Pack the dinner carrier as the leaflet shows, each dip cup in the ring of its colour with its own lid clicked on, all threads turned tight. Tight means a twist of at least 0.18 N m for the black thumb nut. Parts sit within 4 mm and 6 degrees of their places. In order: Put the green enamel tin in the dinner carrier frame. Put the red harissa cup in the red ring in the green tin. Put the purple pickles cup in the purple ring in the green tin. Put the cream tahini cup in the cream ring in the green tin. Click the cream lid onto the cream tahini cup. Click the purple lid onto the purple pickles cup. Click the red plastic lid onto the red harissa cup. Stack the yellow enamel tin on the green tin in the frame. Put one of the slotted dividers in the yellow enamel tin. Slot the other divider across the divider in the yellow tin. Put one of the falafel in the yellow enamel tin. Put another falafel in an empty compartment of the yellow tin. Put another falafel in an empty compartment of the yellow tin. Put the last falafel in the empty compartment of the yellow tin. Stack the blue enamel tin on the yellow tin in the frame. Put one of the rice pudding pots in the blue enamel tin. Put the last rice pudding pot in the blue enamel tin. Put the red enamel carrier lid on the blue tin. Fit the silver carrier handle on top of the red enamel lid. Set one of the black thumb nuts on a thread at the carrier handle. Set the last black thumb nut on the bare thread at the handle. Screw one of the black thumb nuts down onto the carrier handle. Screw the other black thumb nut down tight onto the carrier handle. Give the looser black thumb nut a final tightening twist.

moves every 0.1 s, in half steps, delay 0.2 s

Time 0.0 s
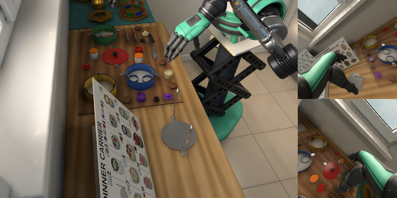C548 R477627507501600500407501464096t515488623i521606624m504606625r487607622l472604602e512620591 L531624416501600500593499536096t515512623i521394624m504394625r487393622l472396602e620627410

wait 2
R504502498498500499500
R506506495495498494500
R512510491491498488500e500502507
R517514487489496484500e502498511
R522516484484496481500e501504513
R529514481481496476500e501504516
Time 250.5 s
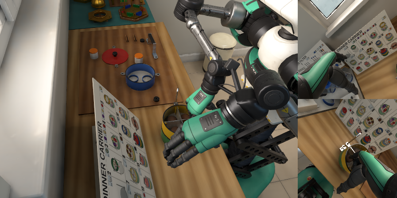C548 R555675383532594514417535456073t515488623i515606623m507544574r490540566l479539559e541611472 L529624322501600500598499519096t515512623i521394624m504394625r487393622l472396602e616626300

R500452500
R499422502
R494406508
R473420533
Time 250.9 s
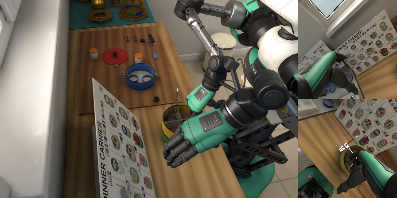C548 R555670383532594514417535456072t515488623i516605624m507544574r490540566l479539559e541610472 L529624322501600500598499519096t515512623i521394624m504394625r487393622l472396602e616626300

R451450556501502498500e504484562
R434480576
R429498582
R428510584
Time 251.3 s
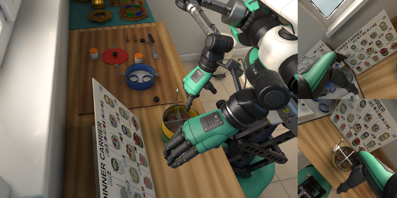C548 R548656391532594514417535456072t515488623i516605624m507544574r490540566l479539559e542605479 L529624322501600500598499519096t515512623i521394624m504394625r487393622l472396602e616626300

R433514577
R452526554
R477538528e503516527
R494530508
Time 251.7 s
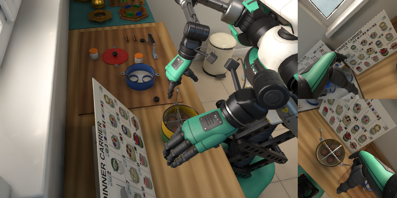C548 R534658406532594514417535456072t515488623i516605624m507544574r490540566l479539559e543609495 L529624323501600500598499519096t515512623i521394624m504394625r487393622l472396602e616626300

hold
hold
hold
hold
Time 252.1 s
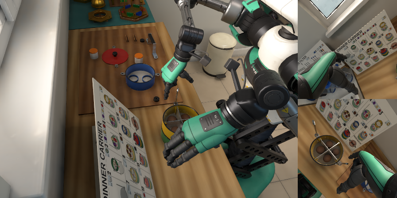C548 R533663408532594514417535456072t515488623i516605624m507544574r490540566l479539559e543611499 L529624322501600500598499519096t515512623i521394624m504394625r487393622l472396602e616625300

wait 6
R500480500
R502464497
R509460477
R518478451
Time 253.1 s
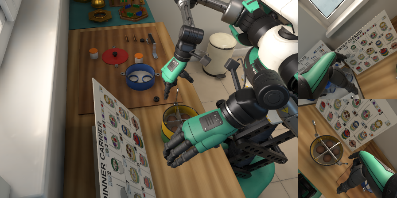C548 R533662408532594514417535456072t515488623i516605624m507544574r490540566l479539559e543611499 L529624323501600499598499519096t515512623i521394624m504394625r487393622l472396602e616625300

R527504430
R530528423e490496426
R531542421
R529542424499500502500
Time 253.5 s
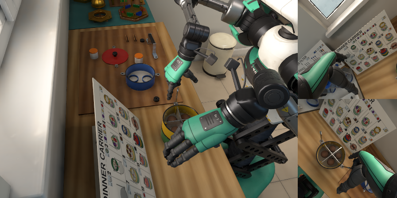C548 R536657400532594514417535456072t515488623i516605624m507544574r490540566l479539559e542608491 L529624323501600499598499519096t515512623i521394624m504394625r487393622l472396602e616625300

R526538437
R519536454
R509540477
R503544492
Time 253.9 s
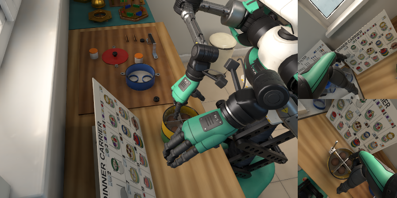C548 R542665386532594515417535456072t515488623i516605624m507544574r490540566l479539559e541610476 L529624322501600499598499519096t515512623i521394624m504394625r487393622l472396602e616626300

R500540500
R502530501
R502514501
hold
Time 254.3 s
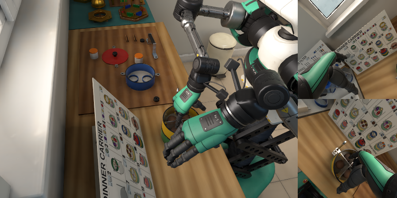C548 R543673382532594514417535456072t515488623i516605624m507544574r490540566l479539559e540614473 L529624323501600499598499519096t515512623i521394624m504394625r487393622l472396602e616626300

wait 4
Ri499501500
R500500500
hold
R500502500
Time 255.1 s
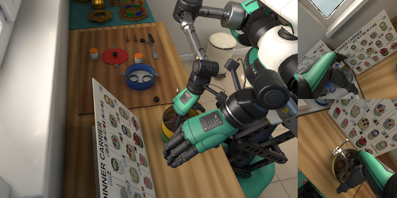C548 R543675383532594514417535456072t515488623i515606624m507544574r490540566l479539559e540614473 L529624322501600500598499519096t515512623i521394624m504394625r487393622l472396602e616626300

hold
R500504500
hold
Ri501502499
hold
R500500500i501503499
R498500499
R498502496
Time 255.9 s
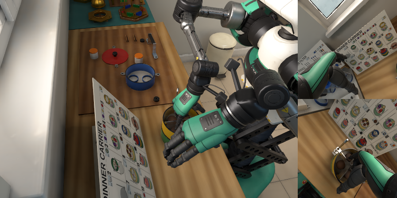C548 R543676382531594514417534456071t515488623i515603624m507544574r490540566l479539559e540615473 L529624323501600499598499519096t515512623i521394624m504394625r487393622l472396602e616626300

R498502496i500504498
hold
hold
hold
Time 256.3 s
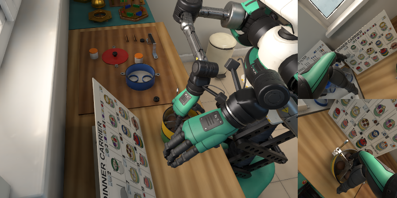C548 R542676382531594514417534456072t515488623i515604624m507544574r490540566l479539559e540615472 L529624323501600499598499519096t515512623i521394624m504394625r487393622l472396602e616626300

Ri500505498
hold
Ri501505498
Ri501505498
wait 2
R500476500
R500448500
R496416502i500502499
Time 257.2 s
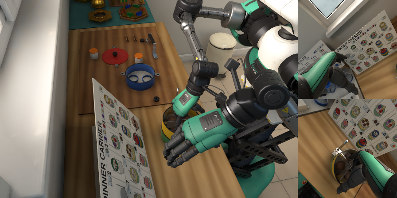C548 R542676382531594514417534456072t515488623i516605624m507544574r490540566l479539559e540615472 L529624323501600499598499519096t515512623i521394624m504394625r487393622l472396602e616626300

R492406514i499500500
R476428542e506468539
R458468574
R447504592
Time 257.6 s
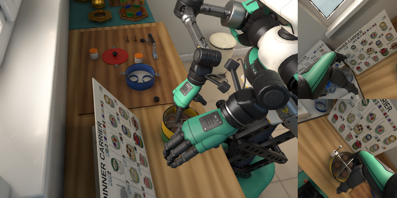C548 R542662383532594514417534456072t515488623i516605624m507544574r490540566l479539559e541610473 L529624322501600500598499519096t515512623i521394624m504394625r487393622l472396602e616626300

R444520596
R446528594
R449530589
R465538564e510520557
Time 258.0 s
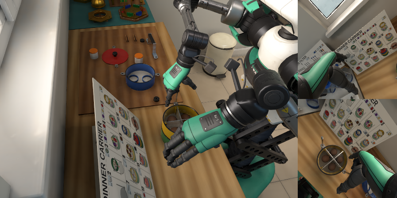C548 R532660399532594514417534456073t515488623i515606624m507544574r490540566l479539559e541610489 L529624323501600500598499519096t515512623i521394624m504394625r487393622l472396602e616626300

R482544534e506512529
R494532511e501508508
hold
hold
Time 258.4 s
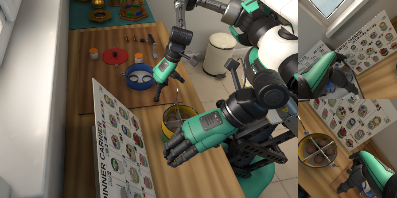C548 R524667412532594514417535456073t515488623i515606624m507544574r490540566l479539559e543615502 L529624323501600499598499519096t515512623i521394624m504394625r487393622l472396602e616626300

hold
hold
hold
hold
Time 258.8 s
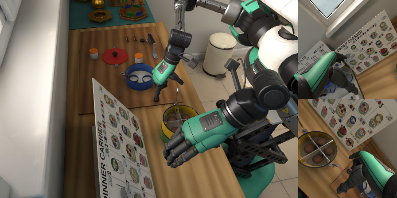C548 R524669412532594514417534456073t515488623i515606624m507544574r490540566l479539559e543615502 L529624323501600499598499519096t515512623i521394624m504394625r487393622l472396602e616626300

R498502513499498504500
R494504525496496509500
R493508532493494510500
R495508531494494508500
R497504520
